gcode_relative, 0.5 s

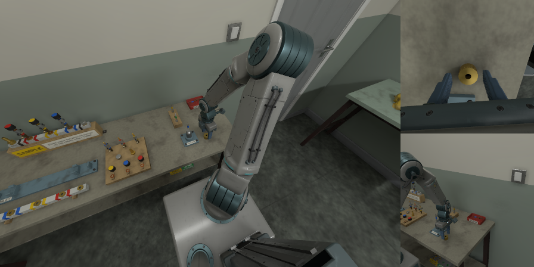R 407 -100 34, -1 1 -100, -99 -13 1, 52. Camera -8 120 664, 55 -24 -80, -40 -92 0

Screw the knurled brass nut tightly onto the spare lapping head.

G91 G1 X0.0 Y0.1 Z-13.9
